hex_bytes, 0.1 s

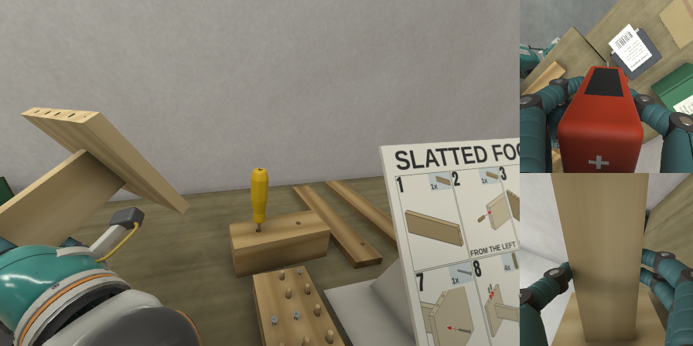R -274 152 169, -87 0 50, 24 87 42, 63, tips 0 -41 145, 12 39 146, -12 39 146. L -527 -63 -32, -1 100 -2, -84 1 54, 35, tips 0 24 143, 12 -27 146, -12 -28 146. Base. Head 0 22. Camera 1068, 0 38 93, 100 0 0

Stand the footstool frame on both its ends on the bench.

7DF8438047FB8008CC9EC800800800800800800800800800800800800800800800D79800800800800800800800800800800800800800800
